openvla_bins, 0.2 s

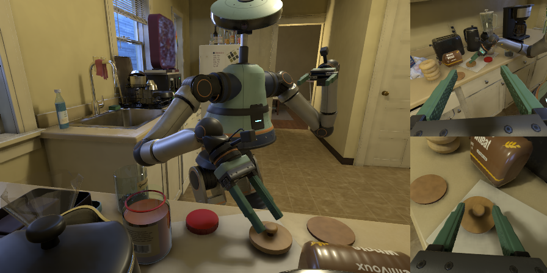R 125 166 458, 51 78 -37, -75 19 -63, 50. L 375 -188 794, -62 42 -67, -77 -15 62, 80. Camera 348, 0 -96 -29

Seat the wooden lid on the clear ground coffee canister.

131 137 128 128 128 128 140 128 128 128 128 128 128 255
